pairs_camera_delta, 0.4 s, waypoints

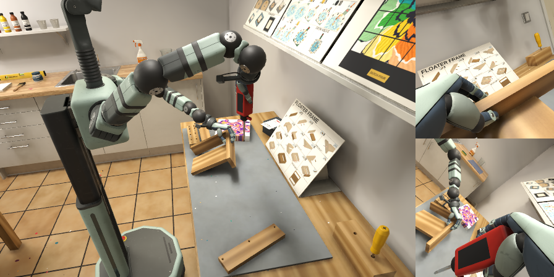R 108 -131 851, 4 76 65, -1 -65 76, 26, tips -16 17 97, 19 51 103, 5 61 105, -12 61 102. L 103 17 1240, 37 93 -7, -87 37 31, 12, tips 11 -26 104, 14 -50 105, 3 -51 105, -12 -51 102. Base. Camera 816, -7 -85 -53

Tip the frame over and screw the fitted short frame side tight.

R: position x=-1 y=-2 z=+0 rotation rx=-0.2 ry=+0.1 rz=-0.1 grip=-14 thumb thumb_x=+27 thumb_y=+48 thumb_z=-20 index index_x=-2 index_y=-21 index_z=-11 middle middle_x=-1 middle_y=-17 middle_z=-6 ring ring_x=+3 ring_y=-8 ring_z=-2 | L: position x=+11 y=+30 z=+49 rotation rx=-0.4 ry=-14.5 rz=+9.8 grip=-12 thumb thumb_x=+6 thumb_y=-34 thumb_z=-18 index index_x=+3 index_y=+20 index_z=-9 middle middle_x=+1 middle_y=+9 middle_z=-4 ring ring_x=+1 ring_y=+5 ring_z=-2 | base forward=+0 left=+0 turn_left=+0.0
